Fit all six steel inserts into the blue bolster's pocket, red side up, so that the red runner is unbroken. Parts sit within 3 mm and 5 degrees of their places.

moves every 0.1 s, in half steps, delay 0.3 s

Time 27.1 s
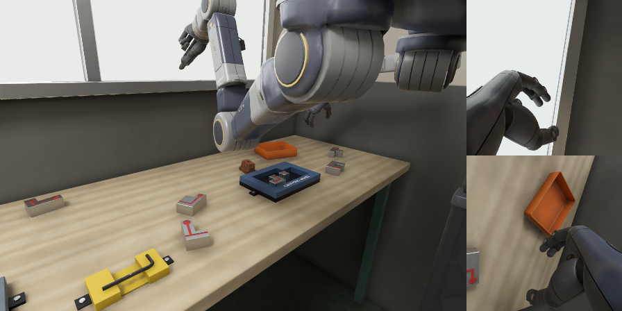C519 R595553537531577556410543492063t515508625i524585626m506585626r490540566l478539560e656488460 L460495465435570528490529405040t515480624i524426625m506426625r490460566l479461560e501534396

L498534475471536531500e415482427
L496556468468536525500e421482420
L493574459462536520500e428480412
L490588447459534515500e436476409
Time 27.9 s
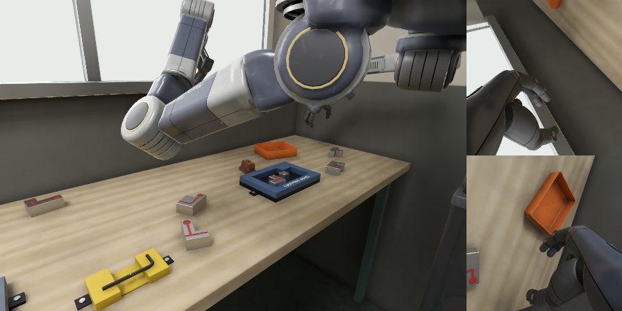C519 R595553537531577556410543492063t515508625i524585626m506585626r490540566l478539560e656488460 L458513454429557540438474426040t515480624i524426625m506426625r490460566l479461560e464527365

L499606394460520479500e483478406
R500496497 L504600388464516474500e491478408
L510592387467512471500e498478414
L517580388471508470500e504480422
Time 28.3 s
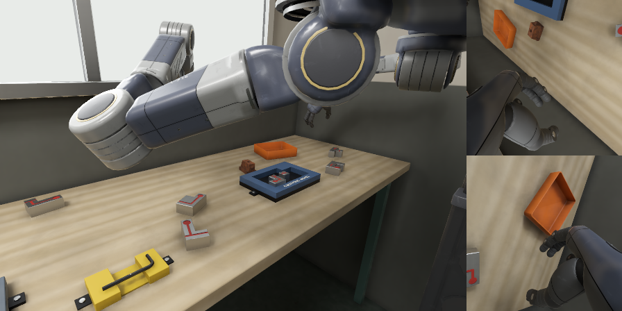C519 R595553537531577556410543492063t515508625i524585626m506585626r490540566l478539560e656488460 L457538434440573532424458451040t515480624i524426625m506426625r490460566l479461560e457522343

L523568393475506468500e509482428
L528558400479502466500e512482434
L530548410482500469500e514484441
L531538418486498470500e516486448
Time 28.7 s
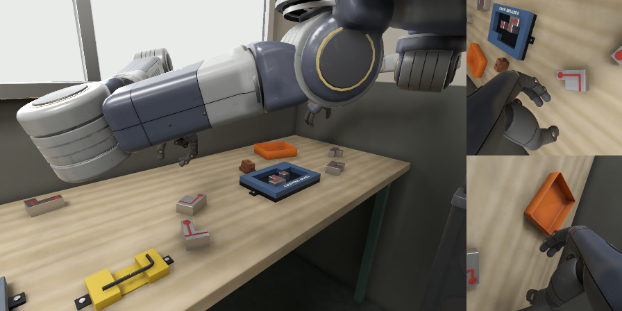C519 R595553537531577556410543492063t515508625i524585626m506585626r490540566l478539560e656488460 L460559409459590517412466467040t515480624i524426625m506426625r490460566l479461560e456518323

L530528428488498471500e515488455
L529522438491496474500e515490461
L526516451493496478500e513492469
L523510461496496483500e511490475
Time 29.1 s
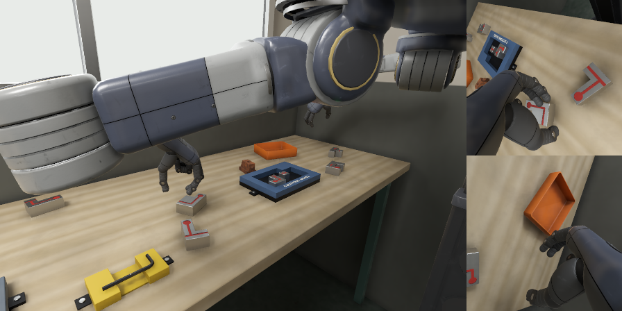C519 R595553537531576556410543492063t515508625i524585626m506585626r490540566l478539560e656488460 L468569389482598506406484470040t515480624i524426625m506426625r490460566l479461560e459514308

L516508472498496487500e508494481
L511504481498498490500e505500491
L506502490e501500498
hold
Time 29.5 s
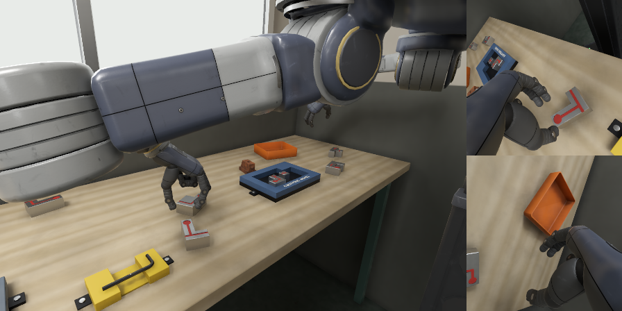C519 R595553537531577556410543492063t515508625i524585626m506585626r490540566l478539560e656488460 L474573379497600501405497468040t515480624i524426625m506426625r490460566l479461560e463512300

hold
hold
hold
hold
hold
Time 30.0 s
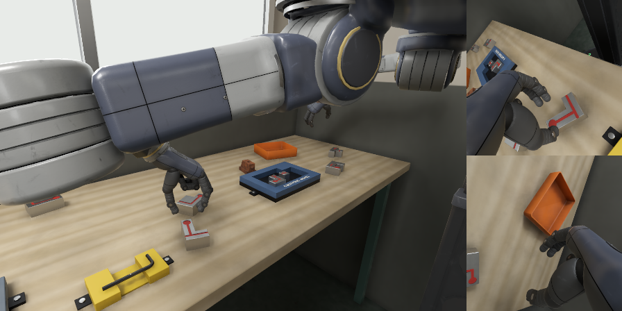C519 R595553537531576556410543492063t515508625i524585626m506585626r490540566l478539560e656488460 L475573378500600500406500467040t515480624i524426625m506426625r490460566l479461560e464512299

hold
L500508500
L500518500
L501532498
L500542497t500496500i500504500m500504500
L498542499t500495500i500505500m500505500
L500538500m500505500e499512507
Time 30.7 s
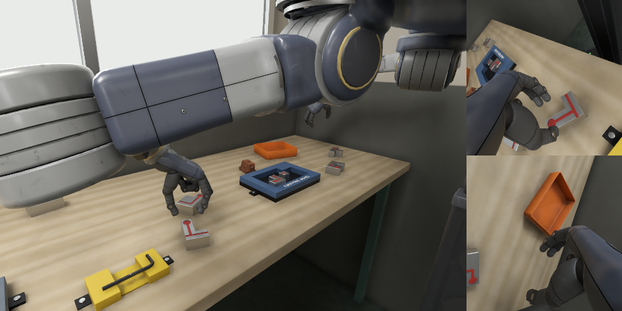C519 R595553537531576556410543492063t515508625i524585626m506585626r490540566l478539560e656488460 L475576378500600500406500467040t515480624i524426625m506426625r490460566l479461560e464514299

L501528498t500496500i500505500m500505500e499510507
L501516498t500497500i500505500m500505500e500506503
Lt500497500i500505500m500505500e500504503
L500502497t500497500i500505500m500505500
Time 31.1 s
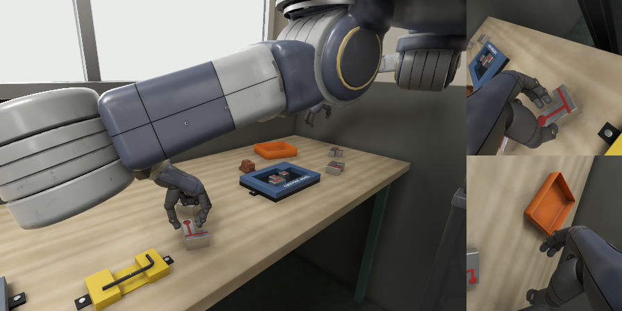C519 R595553537531576556410543492063t515508625i524585626m506585626r490540566l478539560e656488460 L475584378500600500406500467031t515476624i524430625m506430625r490460566l479461560e464518300

L500500497t500496500i500501500m501500500
Lt500493499i499504499m500504499r500500499
Lt502478493i498511496m500511495r500500497l500500498
Lt504465485i497519493m499519491
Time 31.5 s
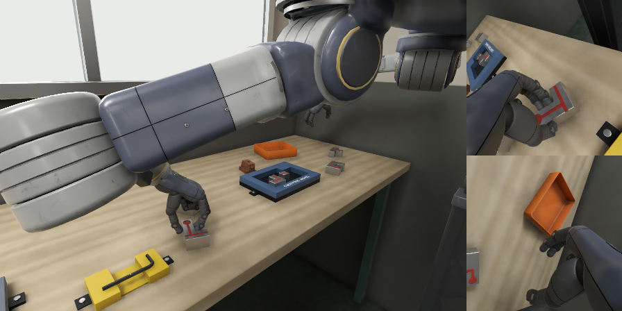C519 R595553537531576556410543492063t515508625i524585626m506585626r490540566l478539560e656488460 L475586378500600500406500467024t515473624i524435626m506435626r490460566l479461560e464519300

Lt505462482i497521492m499520490r500500497l501500497
Lt505462482i497522492m498521490r500500497
L501496498r500500497l501499497
L501488498500496500500r500500497
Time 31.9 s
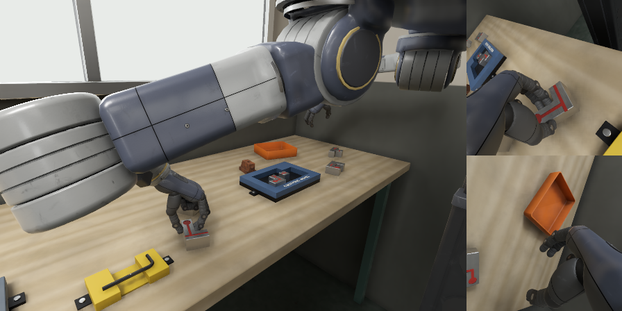C519 R595553537531577556410543492063t515508625i524585626m506585626r490540566l478539560e656488460 L475587378500600500406500467020t515470624i523436625m507436625r490460564l479461558e464519300

L501474498500494500500t505462481r500500497l500500498
L503454503500490500500i499522491r500499497l500500498
L509440508500488500500e497472492
L523436525500488500500t503462481r500499498l500499498e488472508
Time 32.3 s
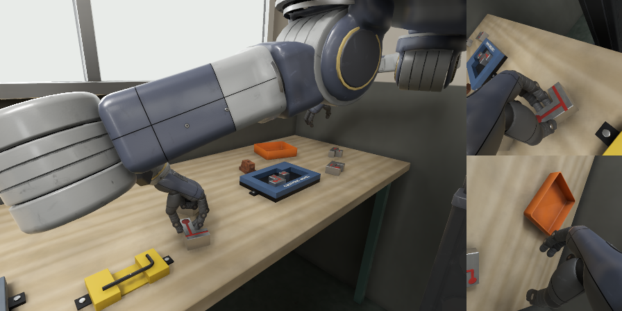C519 R595553537531576556410543492063t515508625i524585626m506585626r490540566l478539560e656488460 L474585378500600500406500465019t516471624i522436626m503437625r490460560l479460555e465518300

L540448545500490500500e481482526
L555464565500492500500e472492548
L563474577500494500500t503461481r499499499l500499499e467494566
L567480581500494500500e468498581
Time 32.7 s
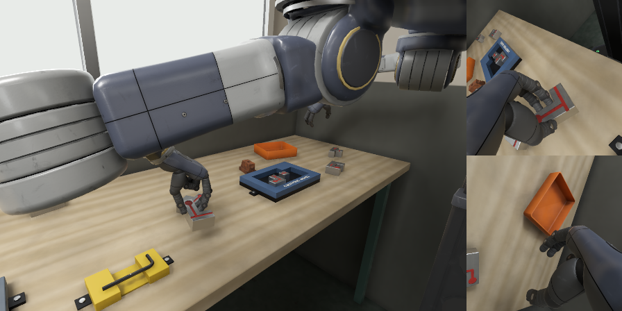C519 R595552537531576556410543492063t515508625i524585626m506585626r490540566l478539560e656488460 L478574382500600500409500458019t516471624i524436626m503438625r490459558l479460553e464514299

L569482583e470496587
L569486583501496498500t503461481r500498499e476500593
L567490581501494498500e483500596
L567492581501494498500e489496599
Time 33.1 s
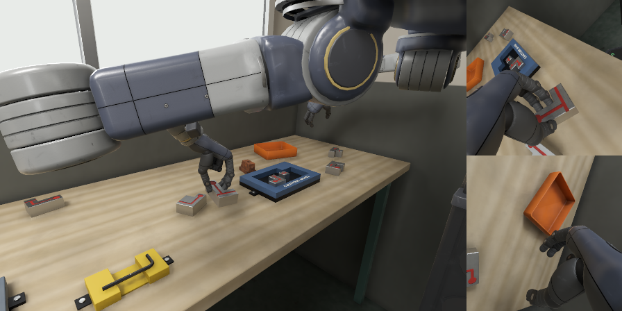C519 R595553537531576556410543492063t515508625i524585626m506585626r490540566l478539560e656488460 L491569399499600499411499454019t515471624i525436626m503437625r490458556l478458551e457512312

L567494581500494500500e497496605
L567496581500494500500e505498605
L566496583503494500500e514498601
L566496583503494500500e524496605
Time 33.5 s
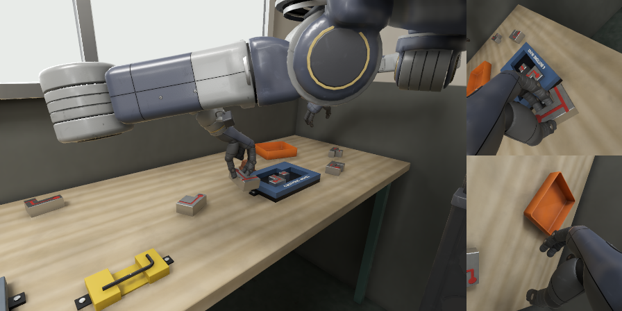C519 R595553537531576556410543492063t515508625i524585626m506585626r490540566l478539560e656488460 L506568418500600499413500451019t515471624i525437625m503437625r490457556l478458551e453512334

L567496581501494498500e532496604
L567498581501494498500e540498600
L564500582502494501500e547498596
L563502580502494501500e551498585
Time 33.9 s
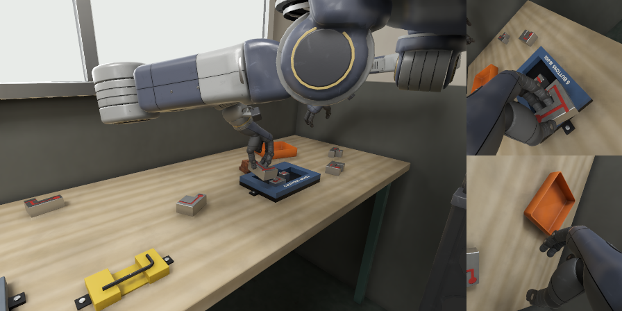C519 R595553537531577556410543492063t515508625i524585626m506585626r490540566l478539560e656488460 L521568437500600499415499447019t515471624i525437625m503437625r490457556l478458551e456511357

L561502576503494500500e556500579
L552506563503490500500e550502561
L536508547501484498500e540502545
L519508527501486498500e523498525
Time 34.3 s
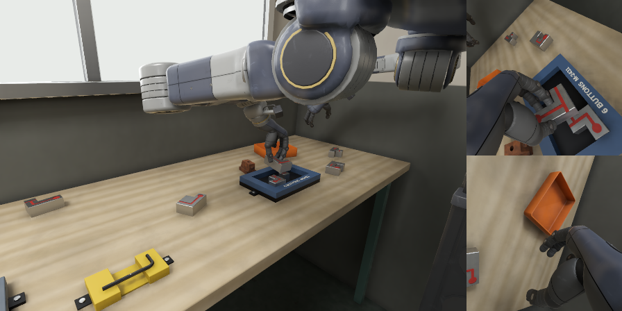C519 R595553537531577556410543492063t515508625i524585626m506585626r490540566l478539560e656488460 L536570455499600499418499443019t515471624i525437625m503437625r490457556l478458551e466510378

L508506509503490500500
L500500500503494500500
L500496497t503461481i496523490
hold
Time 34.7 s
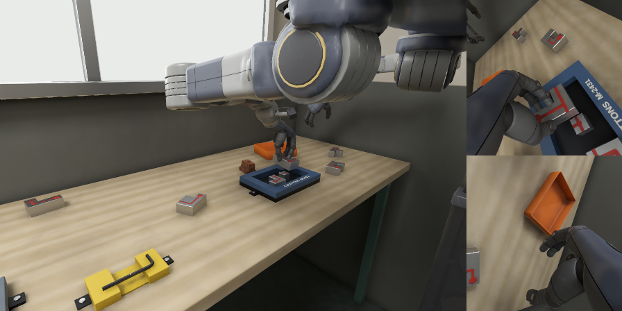C519 R595553537531577556410543492063t515508625i524585626m506585626r490540566l478539560e656488460 L544572464500600499423499436019t515471624i525437625m503437625r490457556l478458551e475510388

hold
L500496497495500496500
L498496499494502492500
L498496499490502487500
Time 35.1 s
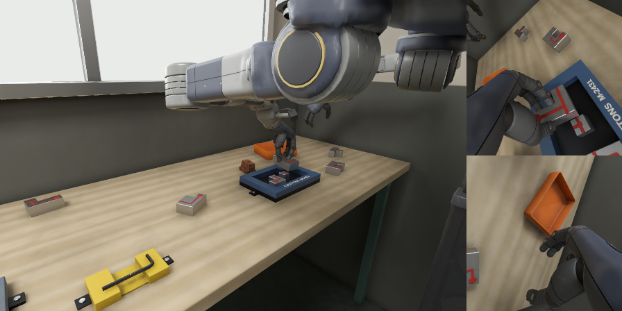C519 R595553537531577556410543492063t515508625i524585626m506585626r490540566l478539560e656487460 L544573465500600500424500435019t513472624i527438625m503437625r490457556l478458551e475510389

L496496499489502485500
L498496499490504487500
L498494499493502489500
L500494497t508460481
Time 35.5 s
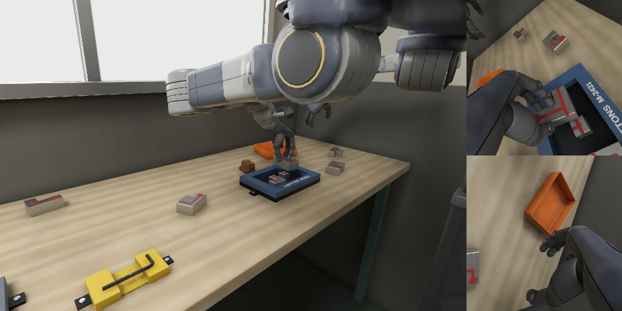C519 R595553537531577556410543492063t515508625i524585626m506585626r490540566l478539560e656488460 L544573465507600494424502435019t512472624i527439625m503437625r490457556l478458551e476513388

L500496497498500499500
Lt509460481i493522490
hold
hold
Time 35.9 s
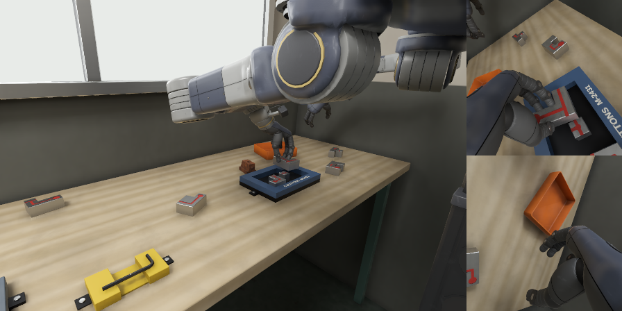C519 R595553537531577556410543492063t515508625i524585626m506585626r490540566l478539560e656488460 L544573465513599490423503436019t512472624i527439625m503437625r490457556l478458551e477516388

Lt507459480i500520492
L497494495t499462481i502517493m503522489
Lt501472485i501509497m502513494
L498504496i500514495m501503500
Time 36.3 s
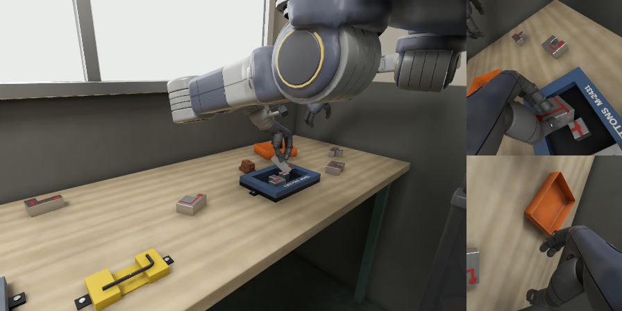C519 R595553537531577556410543492063t515508625i524585626m506585626r490540566l478539560e656488460 L544573465513599490423503436006t520465623i519451620m502437626r490457556l478458551e477516389

Lt498511506i503496503m502488509r500503510l501503508
Lt498508506i503499502m501492508
Lt498506505i502501501m501495506
Lt498500502i500505500r500500503
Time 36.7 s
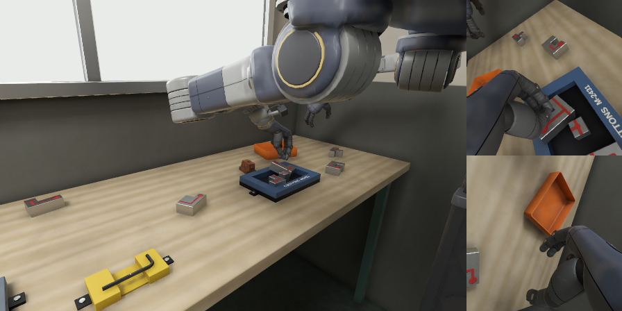C519 R595553537531577556410543492063t515508625i524585626m506585626r490540566l478539560e656488460 L543573465513599490423503436000t517452619i521444624m505455618r490457556l478458551e477516388

Li500506500
L500496497500498500500
R500498497 L500490497500496500500t501482493i498508497m499509496r500500499l500499499
L500490497501496498500t501485494i498505497m499507497r500500497l501500497
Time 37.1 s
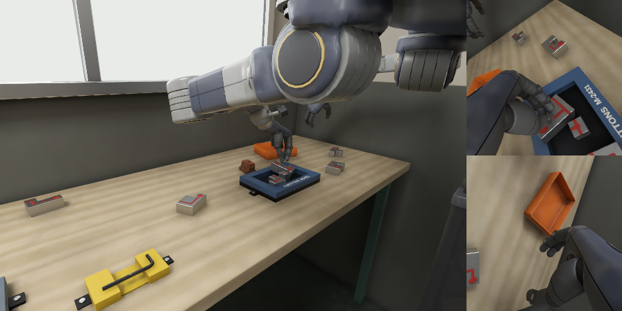C519 R595553537531577556410543492063t515508625i524585626m506585626r490540566l478539560e656488460 L544573465513599490423503436000t516459625i524446626m507449625r490460566l479461559e477516388

Lt500495498i499500499m499502499l501500497
Lr500500497l501500497
Lr500500497
L500498497500496500500t500496499
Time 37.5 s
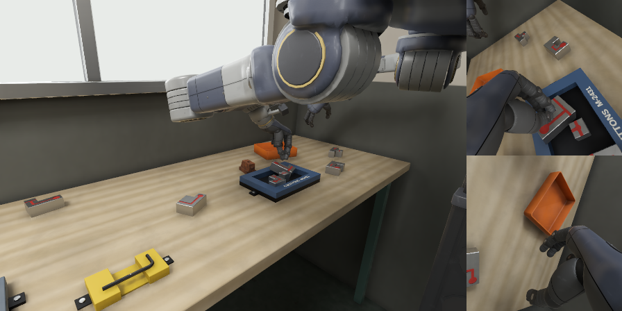C519 R595553537531577556410543492063t515508625i524585626m506585626r490540566l478539560e656488460 L544572465514599490425504435000t516456624i523448625m507450625r490460564l479461557e476516388

L500500497503488500500t500497499i500501500m500502500l500499499
L498500496504480501500t500508501i501492502m501491502r500499500l500499500
L500500494504472498500t499531503i503474503m501474504r500500502l500500503
L501500496504466498500t499546501i501462502m501456501r500501503l500501504
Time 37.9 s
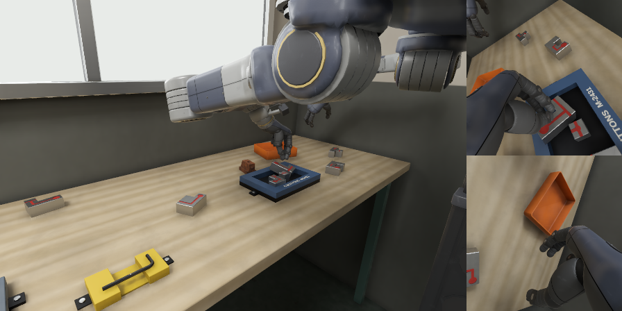C519 R595553537531577556410543492063t515508625i524585626m506585626r490540566l478539560e656488460 L544572465514599491426504433000t516457624i523447625m506449625r490460561l479461555e476516388

L502502494506464500500t500541499i500464498m499465499r500501503l500501504e485470493
L500500494507464501500i498477496m499475496l500500502
L502500494504464501500i499489497r500500502
L502502494504462501500
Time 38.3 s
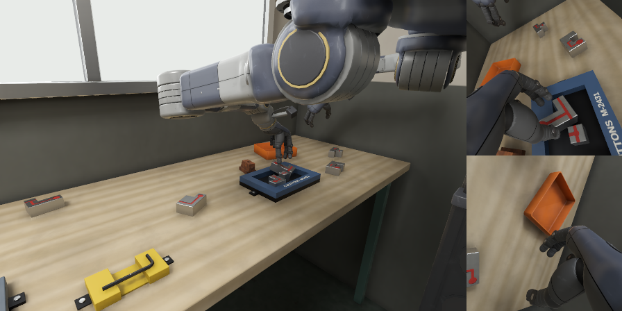C519 R595553537531577556410543492063t515508625i524585626m506585626r490540566l478539560e656488460 L544572465516599497443507418060t515491627i525416629m507416629r490460563l479461558e472514385

L502502494506462500500r500499501
L502500494506464500500
L501500496506464502500
L501500496505462504500
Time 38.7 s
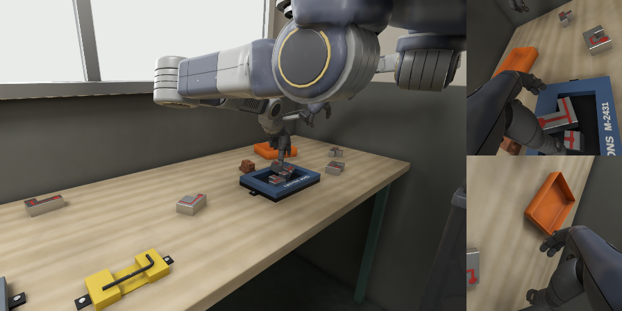C519 R595553537531577556410543492063t515508625i524585626m506585626r490540566l478539560e656488460 L544573464514599506467510406092t515506625i524400625m506400625r491461565l479461559e471508385

L503500497506462502500e521530513
L503500497506464502500
L503500497505464504500
L504502495505464504500e535520524
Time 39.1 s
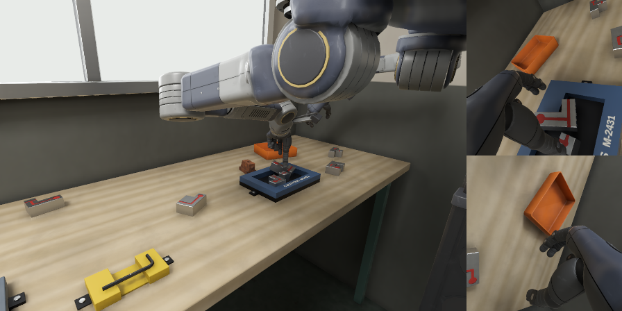C519 R595553537531577556410543492063t515508625i524585626m506585626r490540566l478539560e656488460 L544573464510599513494513401092t515506625i524400625m506400625r491460566l479461559e473515385

L504502495505464504500
L503502497503464505500
L503502497503464505500e543510529
L501502496502464504500
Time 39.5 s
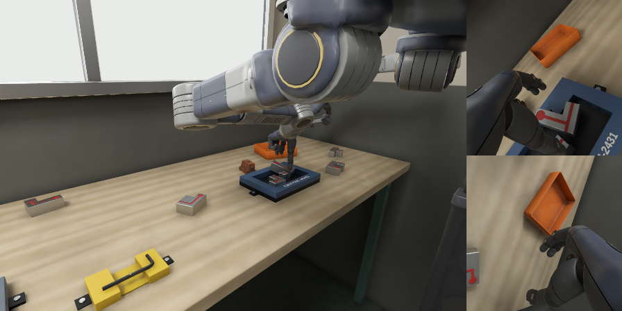C519 R595553537531577556410543492063t515508625i524585626m506585626r490540566l478539560e656488460 L545574464504598519521517404092t515506625i524400625m506400625r491460566l479461559e479520389

L503500497502464504500
L503502497503464505500
L504502495502464507500e553504527
L503500497500464506500
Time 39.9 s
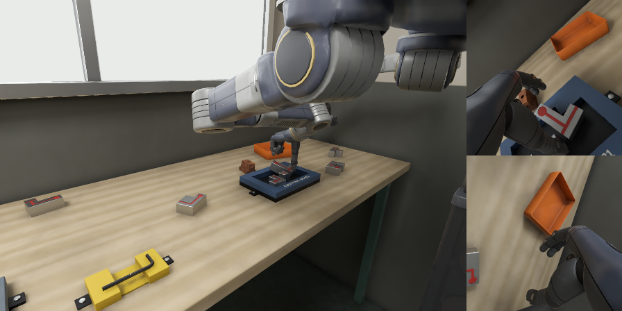C519 R595553537531577556410543492063t515508625i524585626m506585626r490540566l478539560e656488460 L545574464495598520546520414092t515506625i524400625m506400625r491460566l479461559e488523394

L504500498502464504500
L503502497500464506500
L503502497500464506500
L501504498500468506500
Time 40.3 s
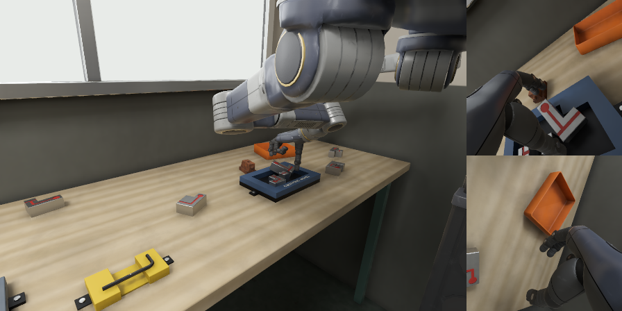C519 R595553537531577556410543492063t515508625i524585626m506585626r490540566l478539560e656488460 L545575464485597519570524432092t515506625i524400625m506400625r491460566l479461559e502525401

L498510499500474506500t500498500i500504500m500504500e542496512
L497516500500482503500t500496500i500506500m500506500e529500506
L494520500502490501500i500506500e516508500
L494520500t500497499i500506500m500506500
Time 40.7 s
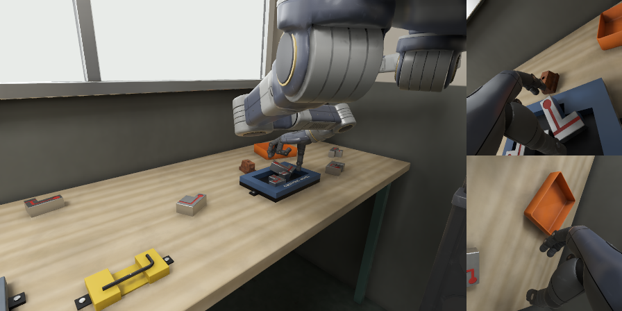C519 R595553537531577556410543492063t515508625i524585626m506585626r490540566l478539560e656488460 L545576464477596514582527449092t515506625i524400625m506400625r491460566l479461559e511527403

L496514499t500497499i500506500m500505500
Lt500496500i500506500m500505500
Lt500494500i500501500m500501500
Lt500497500m500499500
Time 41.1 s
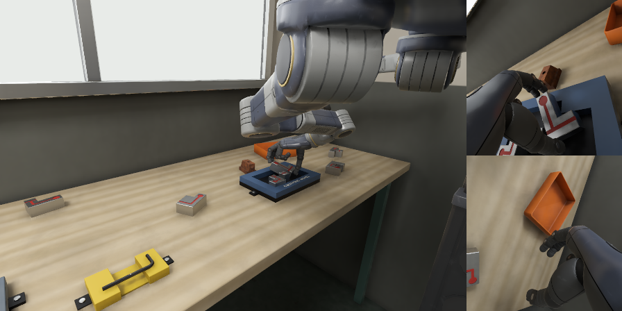C519 R595553537531577556410543492063t515508625i524585626m506585626r490540566l478539560e656488460 L544580464475596513585528455078t515501624i524408625m506408625r491460566l479461559e515528403

Lt500484501i499508501m500507500r500500499l500500499
Lt501468498i499518500m500516498r500500497l500500497
Lt503454492i498525498m500523496
Lr500500497l501499497
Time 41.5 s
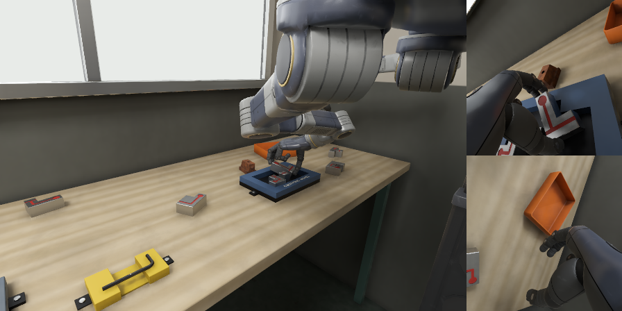C519 R595553537531577556410543492063t515508625i524585626m506585626r490540566l478539560e656488460 L544581464476596513585528455074t515498624i524409625m506409625r491460566l479461559e514528403

Lt503454491i498525497r499500497l501499498
Lm499522496l501499498
L500492497i498525498r500500497l500500498
L500484497
L500470497r500499497l500500498
L500460497
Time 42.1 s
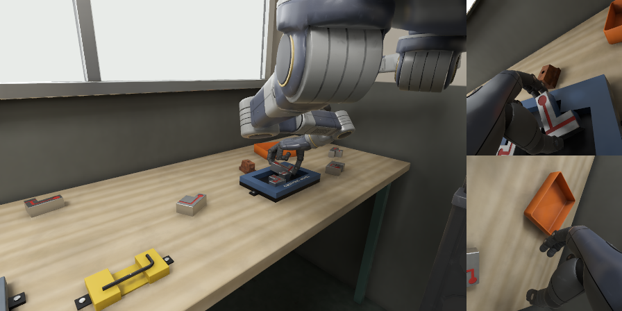C519 R595553537531577556410543492063t515508625i524585626m506585626r490540566l478539560e656488460 L544581464476596513585528455071t515497625i524411625m506410625r490460561l479460555e514528403

L500462497500500500500
L501468498r500499498l500499499
L500480497
hold
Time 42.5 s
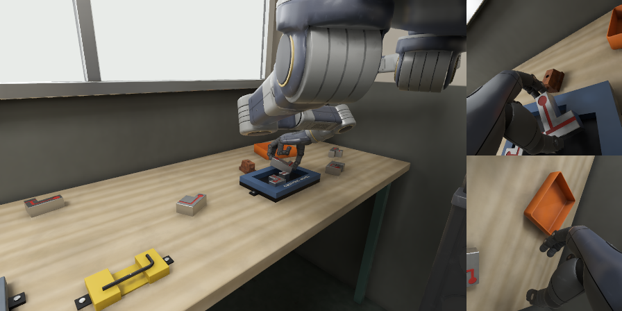C519 R595553537531577556410543492063t515508625i524585626m506585626r490540566l478539560e656488460 L544575464476596513585528455071t515497625i524411625m506411625r490459558l479460553e514526404

Lr499498499l500499499
hold
hold
L500494497498504496500
L500492497497508492500
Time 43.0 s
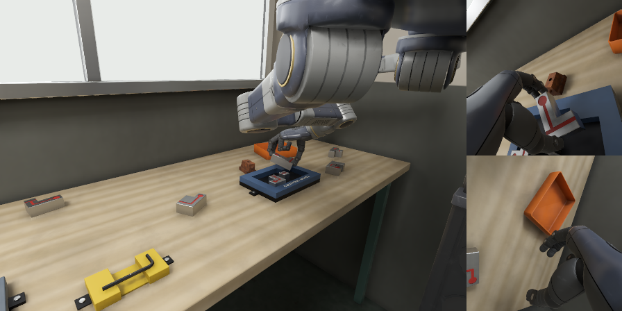C519 R595553537531577556410543492063t515508625i524585626m506585626r490540566l478539560e656488460 L544573464475596513585528455071t515497625i524411625m506411625r490457556l478458551e513525404

L497490497493512486500
L497488497489518482500e462494492
L496486499487524481500e458490490
L498488499486526480500e458494488
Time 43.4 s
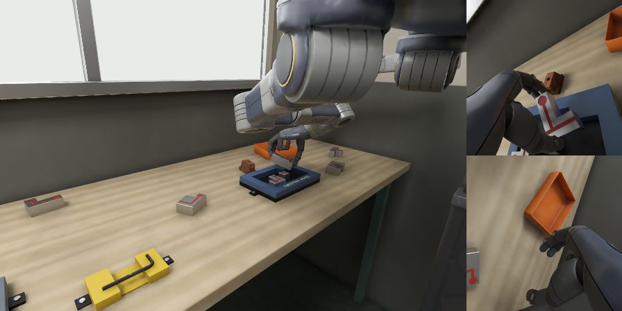C519 R595553537531577556410543492063t515508625i524585626m506585626r490540566l478539560e656488460 L544572464480597511584523451071t515497625i524411625m506411625r489457556l478458551e511525404

L500494497489526482500e464498487
L500500494492526488500
L501504493494520492500
L501506493497514497500
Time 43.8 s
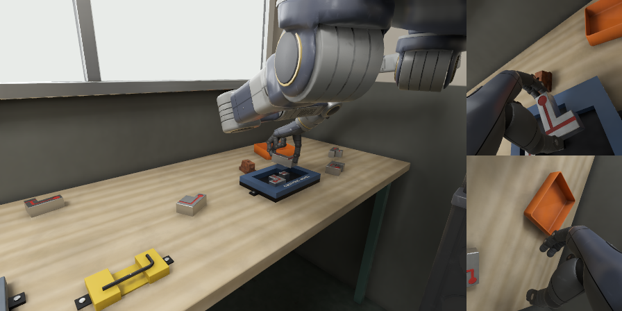C519 R595553537531577556410543492063t515508625i524585626m506585626r490540566l478539560e656487460 L544571464495600503576506435071t515497625i524411625m506411625r489457556l478458551e502524402

L501502496500508500500
hold
hold
L498498496501500496500
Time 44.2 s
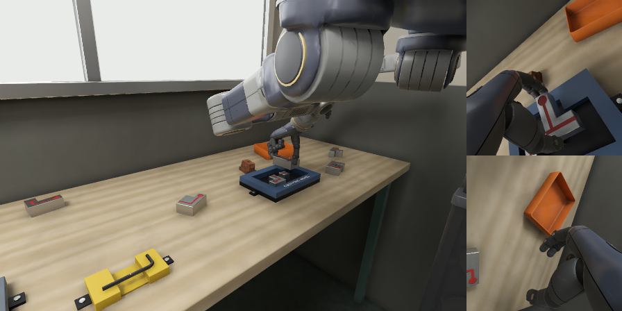C519 R595553537531577556410543492063t515508625i524585626m506585626r490540566l478539560e656487460 L544573463500600500566500425071t515497625i524411625m506410625r489457556l478458551e497525399

L498500496504500493500
L498500496
L500500497
L500504497
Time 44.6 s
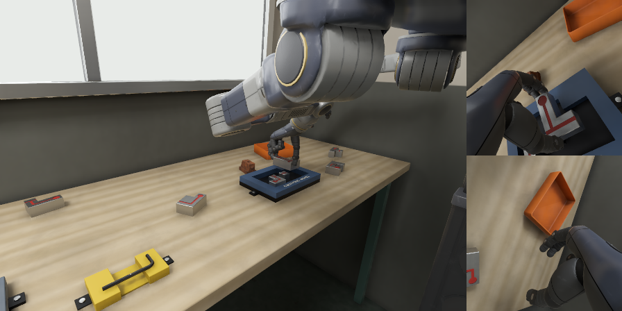C519 R595553537531577556410543492063t515508625i524585626m506585626r490540566l478539560e656487460 L544574463501600501566500425071t515497625i524411625m506410625r489457556l478458551e496525398

L500506497
L500506494
L500504494
L498502496
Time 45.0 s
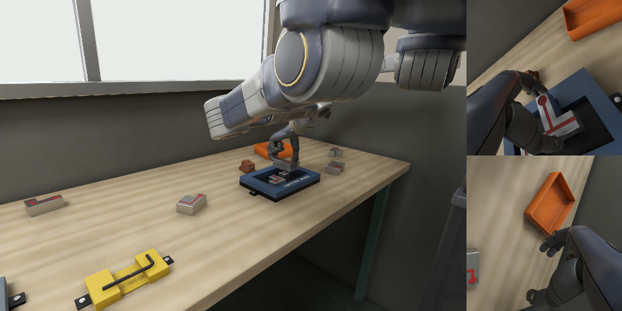C519 R595553537531577556410543492063t515508625i524585626m506585626r490540566l478539560e656487460 L544575463503600502566500425071t515497625i524411625m506410625r489457556l478458551e495527397

L498502496
L500506497e499498502
L500508497e502500501
L498512499e501504498
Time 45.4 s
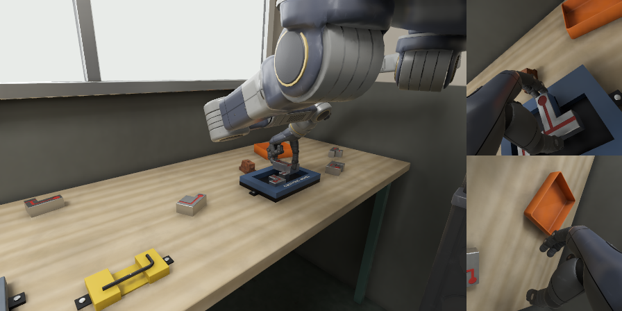C519 R595553537531577556410543492063t515508625i524585626m506585626r490540566l478539560e656487460 L544577463503600502566499425071t515497625i524411625m506410625r489457556l478458551e495528397

L500514497e500504497
L500508497
hold
hold
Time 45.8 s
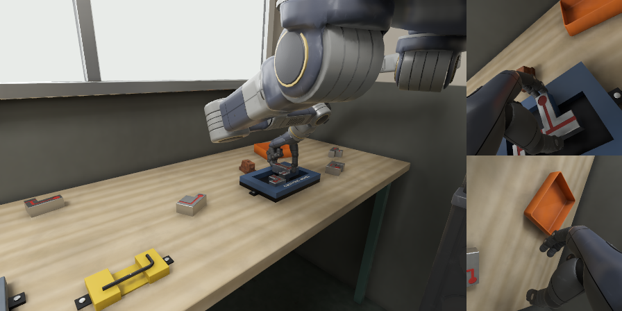C519 R595553537531577556410543492063t515508625i524585626m506585626r490540566l478539560e656487460 L544581463503600502566499425071t515497625i524411625m506410625r489457556l478458551e496529396

Lt502455492i499525498
L500498497t501465496i499519499m500516498
L500500497t500488500i500506500m500506500
L500500497t500501500i500499500m500499500
Lt500502500i500498500m500498500
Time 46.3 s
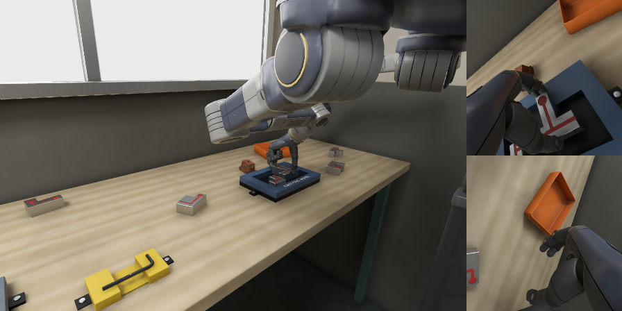C519 R595553537531577556410543492063t515508625i524585626m506585626r490540566l478539560e656488460 L544582463503600502566500425071t515497625i524411625m506410625r489457556l478458551e496529396

Lt500503500i500496500m500496500
Lt500503500i500496500m500496500
L500498497t500507500i500493500m500493500r500502504l501502503
L500490497t500505500i500495500m500495500l500501503
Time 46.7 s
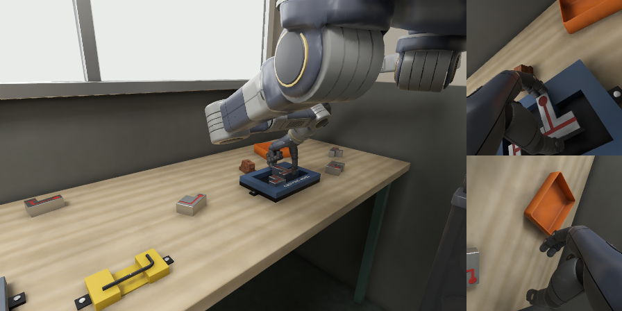C519 R595553537531577556410543492063t515508625i524585626m506585626r490540566l478539560e656488460 L544582464503600502566500425076t515500624i524409625m506409625r489457556l478458551e496529396

L498478496t500502500r500502507l500501504
L489462491499502502500r500500504l500501502
L478454486497506503500t500499500r500500502l501502504
L457458474493514505500r500500502l501501504e453478484
